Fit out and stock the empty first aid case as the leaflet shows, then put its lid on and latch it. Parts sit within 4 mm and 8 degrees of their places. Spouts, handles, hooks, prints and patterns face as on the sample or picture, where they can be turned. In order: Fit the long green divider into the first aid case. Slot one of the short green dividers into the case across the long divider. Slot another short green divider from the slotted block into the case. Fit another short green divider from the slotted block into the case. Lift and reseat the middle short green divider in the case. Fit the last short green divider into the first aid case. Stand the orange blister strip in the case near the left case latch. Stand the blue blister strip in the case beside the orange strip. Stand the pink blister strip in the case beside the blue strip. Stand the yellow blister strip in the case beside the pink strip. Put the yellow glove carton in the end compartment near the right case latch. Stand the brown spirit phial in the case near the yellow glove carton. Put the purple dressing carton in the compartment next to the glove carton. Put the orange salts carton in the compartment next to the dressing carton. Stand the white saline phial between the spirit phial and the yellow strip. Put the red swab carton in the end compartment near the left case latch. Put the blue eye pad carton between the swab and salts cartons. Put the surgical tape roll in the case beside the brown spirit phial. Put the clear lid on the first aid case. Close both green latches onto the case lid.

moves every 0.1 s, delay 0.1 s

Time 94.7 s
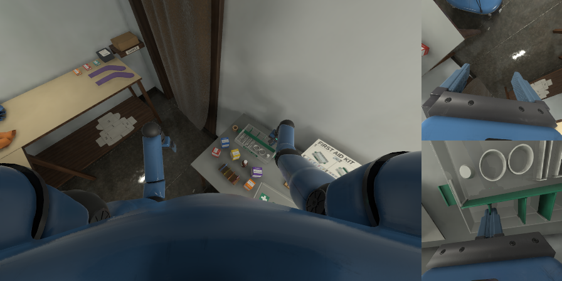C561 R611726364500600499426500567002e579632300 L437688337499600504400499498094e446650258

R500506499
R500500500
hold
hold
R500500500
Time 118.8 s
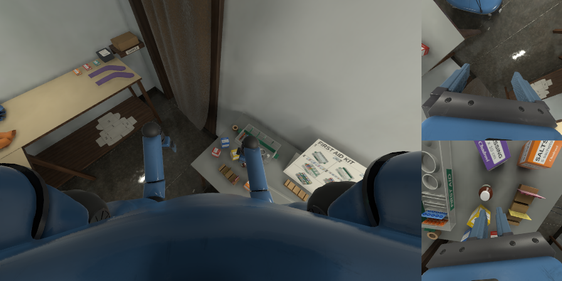C561 R549708327500600500472501404022e555651247 L437688336499600504400499498094e445650258

R488499464499457500500
R488500465500457500500
R489502468500462500500
R492505474500469500500
R494507482500478501500
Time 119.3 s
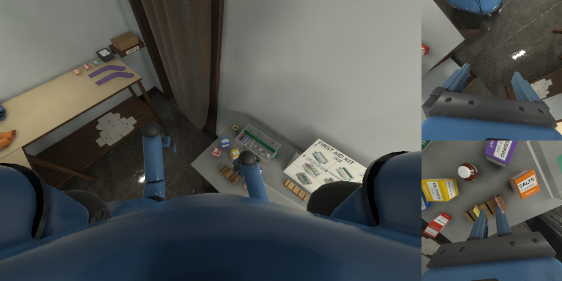C561 R542708307501600500550500413022e559648229 L437688337499600504400499498094e446650258

R496508490499488501500
R499506496499495500500
R500503499500498500500
hold
hold
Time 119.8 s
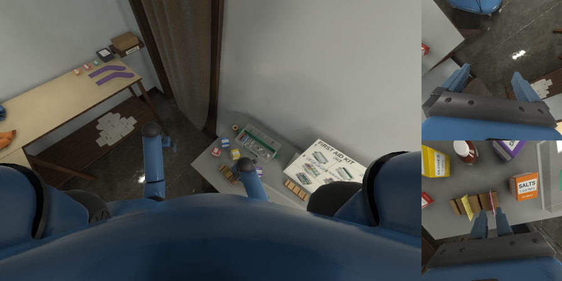C561 R540712302500600500569500427022e561647225 L437688336499600504400499498094e445650258

R500499500
hold
hold
R499499501
hold
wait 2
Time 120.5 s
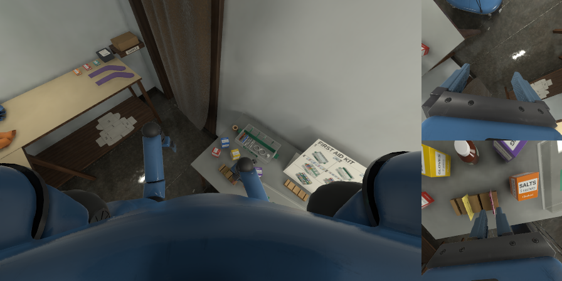C561 R540711302500600500569500427022e561647225 L437688336499600504400499498094e445650258

R501505500
R501512500
R501518501
R502522501
R501522500
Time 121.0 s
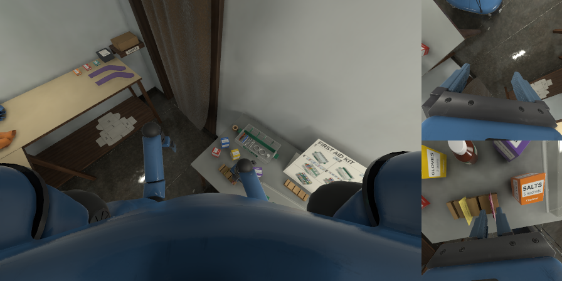C561 R540718302500600500569500427022e561647226 L437688337499600504400499498094e445650258

R500518499
R500512499
R500507500
R500504500
hold
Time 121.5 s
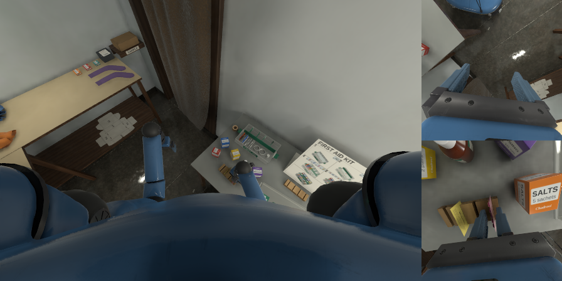C561 R541725302500600500569500427022e560648227 L437688337499600504400499498094e445650258

hold
R500499500500500500484
hold
hold
hold
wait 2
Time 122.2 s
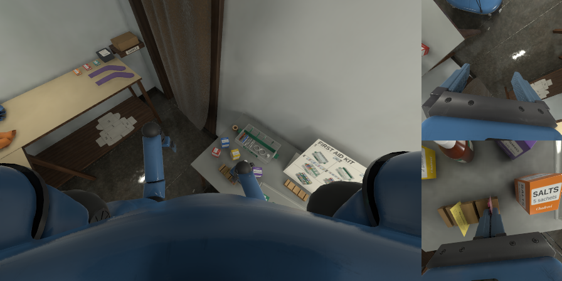C561 R541725302500600500569500427005e560648227 L437688337499600504400499498094e445650258

hold
hold
R500494500
R500486500
R500475500
R501467500500501500500
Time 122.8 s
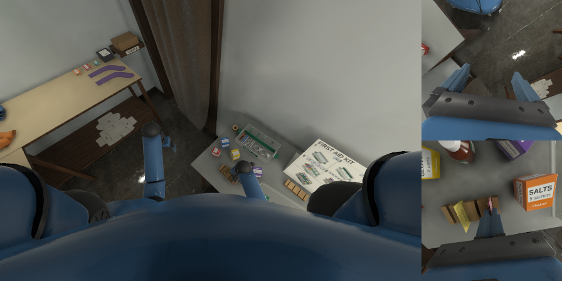C561 R541719302500600500569500427005e561647226 L437688336499600504400499498094e445650258

R502464503500505500500
R503466508500510500500
R506475516500519500500
R510485523499529500500
R512493528499536500500
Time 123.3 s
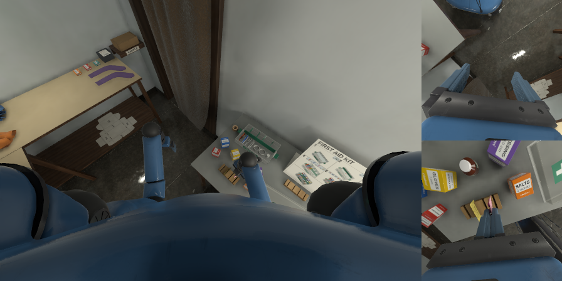C561 R544704309500600500544500410005e558648230 L437687337499600504400499498094e445650258

R514498532500540500500
R515500533500542499500
R515500533500543499500
R514500533500543500500
R514500533500542500500
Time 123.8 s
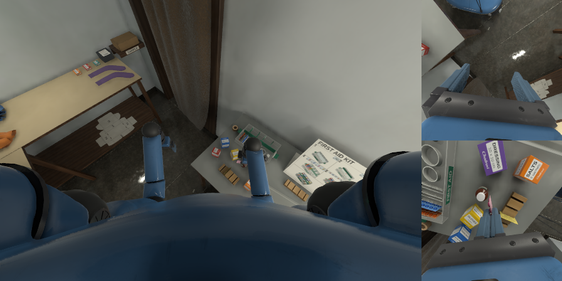C561 R551703325500600500474500404005e555651244 L437688336499600504400499498094e445650258

R515499533500542500500
R515499533500543500500
R514500533500543499500
R514500533501542499500
R514499533501542500500
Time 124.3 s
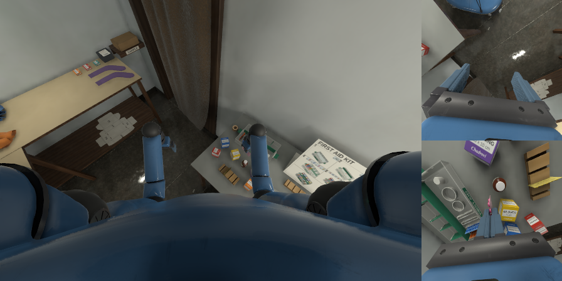C561 R559704344500600499411500454005e555650262 L437688336499600504400499498094e445650258

R514499532500543500500
R514499533500543500500
R515500533500542500500
R514502531500540500500
R512505528501537499500
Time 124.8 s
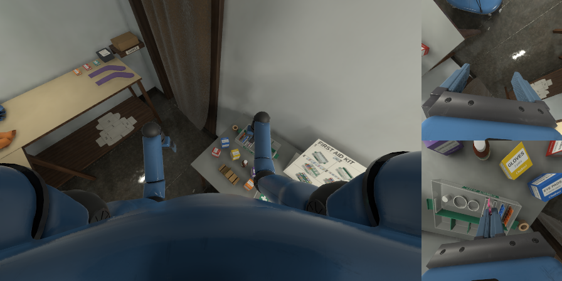C561 R568704362500600499406500533005e558645281 L437688336499600504400499498094e445650258

R510512521501529499500
R506520514500519500500
R503526507500510500500
R501528503
R500522500
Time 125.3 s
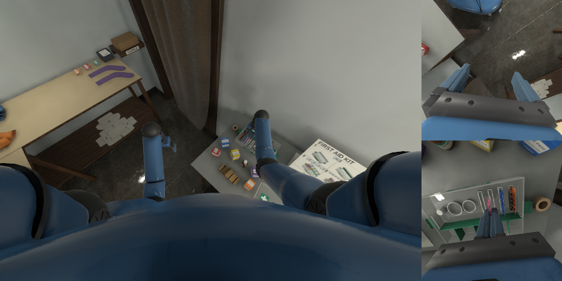C561 R571714371500600499426501567005e560640293 L437688336499600504400499498094e445650258

R500514499501500500500
R500506499
hold
R499500500
hold
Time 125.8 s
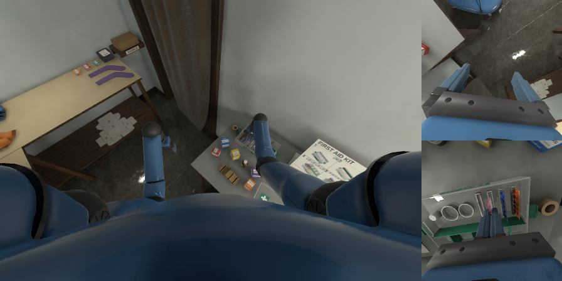C561 R571720371500600500426500568005e561639295 L437688336499600504400499498094e445650258

hold
R499502499
R499504499
R499506499
R499508500
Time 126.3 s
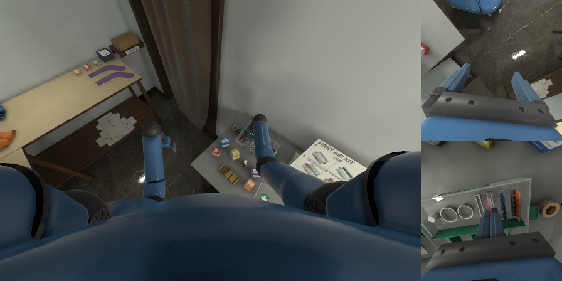C561 R571721371500600500426500567005e560639295 L437688336499600504400499498094e445650258

R499510500
R499510500
R500507500
R500504500
R500502500
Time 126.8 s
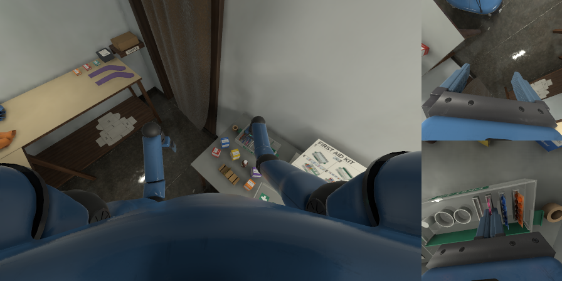C561 R571726370500600500426500567005e561638297 L437688336499600504400499498094e445650258

hold
hold
R500500499500499500511
hold
hold
hold
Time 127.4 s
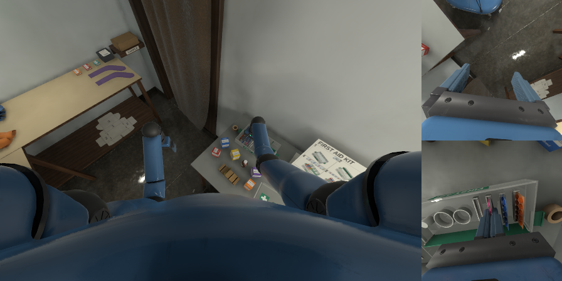C561 R571726370500600500426500567012e561638297 L437688336499600504400499498094e445650258

R500499500
R500493500
R500486500
R500477499
R499469498500497500506
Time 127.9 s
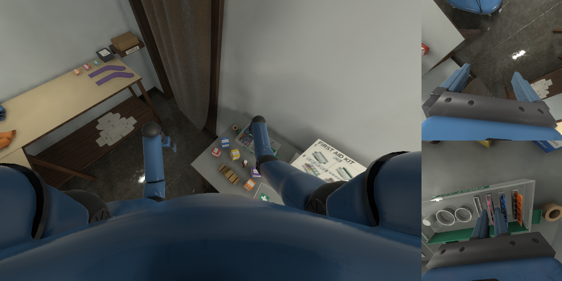C561 R571723370500600500426500567016e560639295 L437688336499600504400499498094e445650258

R495470493500489500500
R490475488500481500500
R485485481499471500500
R482493476499463500500
R480498473500458500500
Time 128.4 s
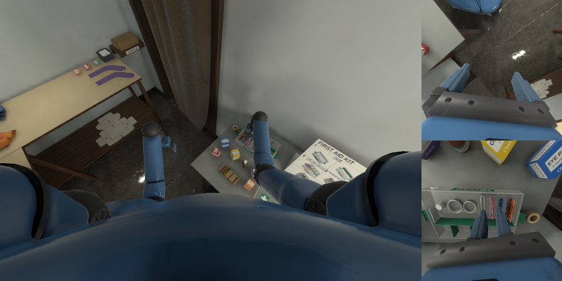C561 R566710365500600500410500543022e558643286 L437688336499600504400499498094e445650258

R480499473500457500500
R479500473500457500500
R479500473500457500500
R479499472499457500500
R480499473499457500500
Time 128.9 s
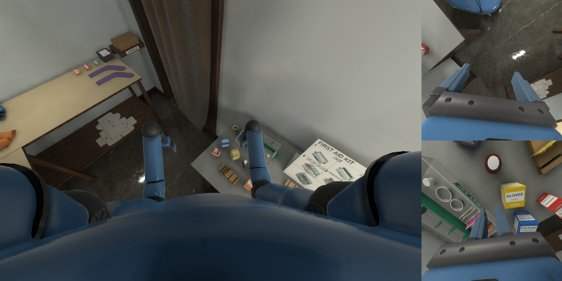C561 R555709350500600501407501463022e554649270 L437688337499600504400499498094e445650258

R480500473500457501500
R479500472500457501500
R479499472500457500500
R480499473500457500500
R480499473499457500500
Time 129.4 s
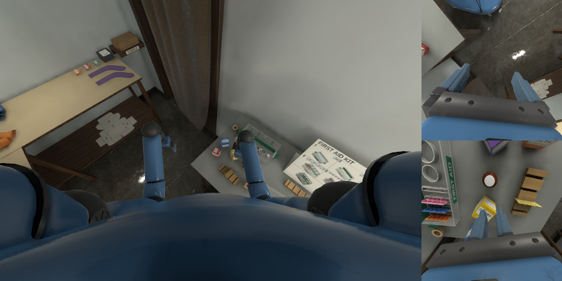C561 R543708335500600501465501406022e554651256 L437688336499600504400499498094e445650258

R479500473499458500500
R479500473500458500500
R481500474500459501500
R484503478500465501500
R487507483500473500500
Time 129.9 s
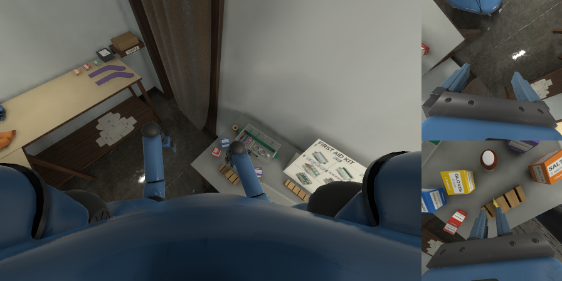C561 R532708320500600500544500410022e556651244 L437688336499600504400499498094e446650258

R492508490500483500500
R496507495500492500500
R498504498499497500500
hold
hold
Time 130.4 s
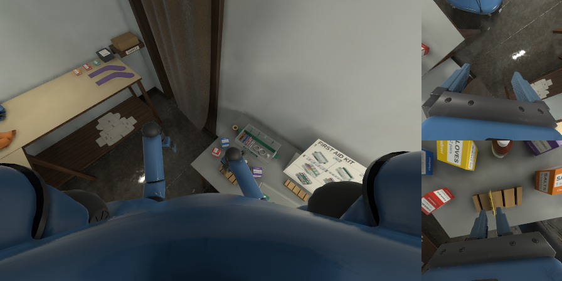C561 R528712315500600500568500427022e558650241 L437688336499600504400499498094e445650258

hold
R501505501
R502511501501500501500
R502517501
R501521500
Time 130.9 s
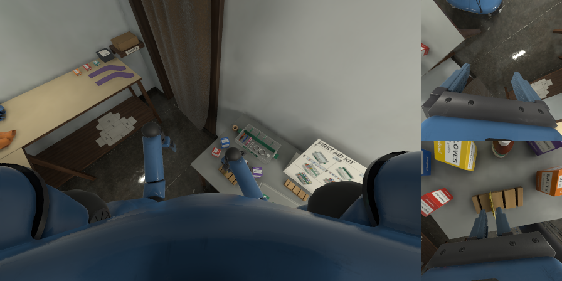C561 R528714315500600500568500427022e558650241 L437688337499600504400499498094e446650258

R501521500500501500500
R500518500
R500512500
R500507500
hold
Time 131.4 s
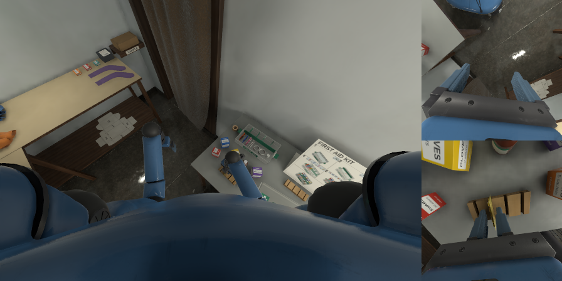C561 R528724315500600500568500427022e558650242 L437688336499600504400499498094e445650258

hold
R500500500500500500485
hold
hold
hold
hold
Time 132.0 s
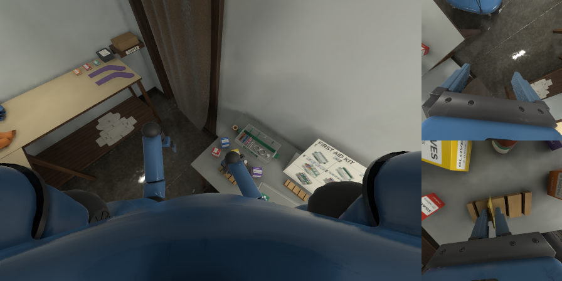C561 R528725315500600500568500426011e557650242 L437688336499600504400499498094e445650258

R500500500500500500497
hold
hold
R500500499500500500508
hold
hold
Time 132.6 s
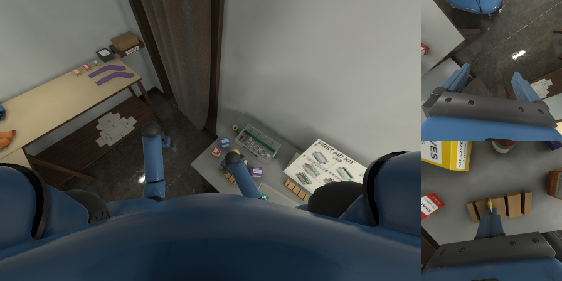C561 R528725315499600500568500426004e557650242 L437688336499600504400499498094e445650258

hold
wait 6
R500494500
R500487500
R500476500
R501467500
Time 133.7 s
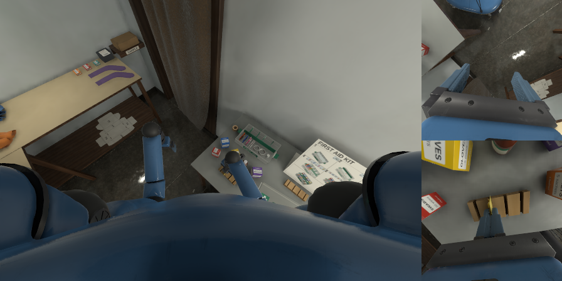C561 R528722315499600500568500427005e558650242 L437688336499600504400499498094e445650258

R503464502500504500500
R506466505500510500500
R510475512500520500500
R515485517499529500500
R520493521499536500500
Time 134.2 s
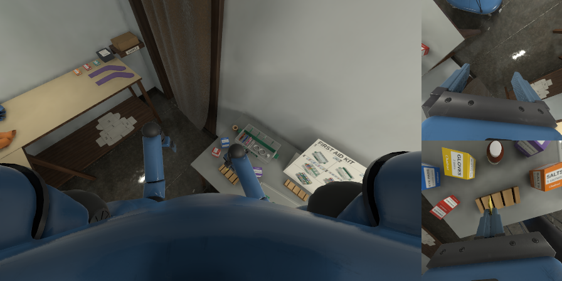C561 R531705318499600501554501416005e557650242 L437687337499600504400499498094e446650258

R523498524500540499500
R523500525500542499500
R523500525500542500500
R523500524500542500500
R523500524500543500500
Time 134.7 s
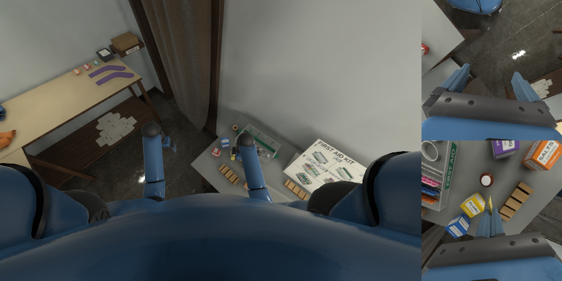C561 R543703331499600500481500402005e554651252 L437688336499600504400499498094e445650258

R523499525500543499500
R523499525500542499500
R523500525500542500500
R523500524500543500500
R523499524500543500500
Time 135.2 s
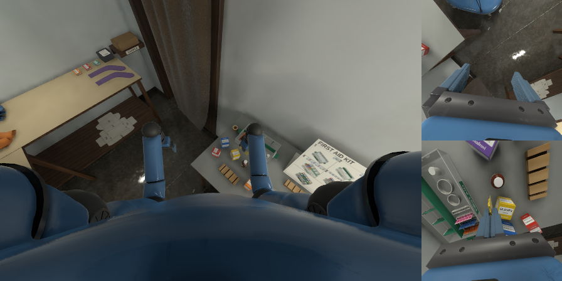C561 R556704345499600500415499447005e555650265 L437688336499600504400499498094e446650258

R523499525501542499500
R523499525500542499500
R522500524500542500500
R521502523501540500500
R520505521501537500500
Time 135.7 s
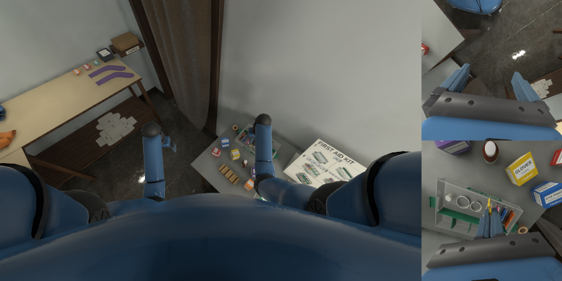C561 R569704358500600500403500526005e558646279 L437688336499600504400499498094e445650258

R515513516500529500500
R510521511500519500500
R505526505501510500500
R501528501
R500522500
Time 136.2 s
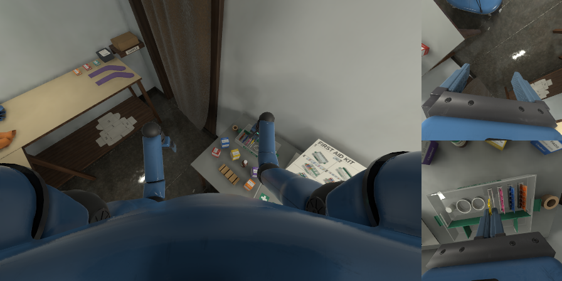C561 R577713366500600500426500567005e562642288 L437688336499600504400499498094e445650258

R500513500
R500506499
hold
hold
hold
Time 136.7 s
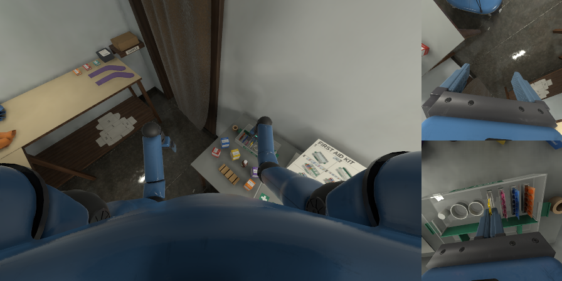C561 R577720366500600501426499567005e562642289 L437688336499600504400499498094e445650258

R499502499499500499500
R498504499
R498506500
R499508500
R500509500
R500509500
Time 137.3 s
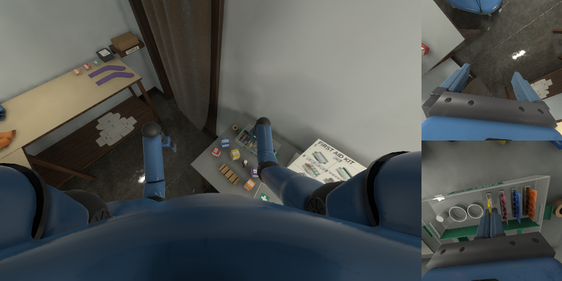C561 R576723366501600500426501567005e562641290 L437688336499600504400499498094e446650258

R500508500
R500505500
R500502500
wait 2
R500500499500500500511
hold
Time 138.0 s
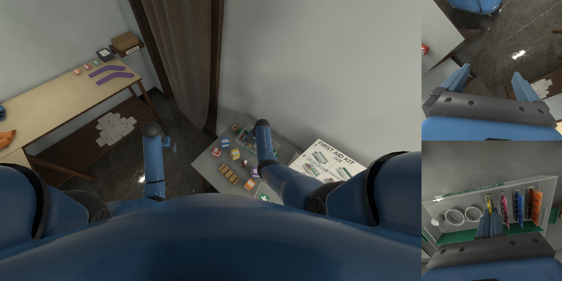C561 R576726366501600500426500567005e562640292 L437688337499600504400499498094e446650258

hold
hold
R500500500
hold
R500496500
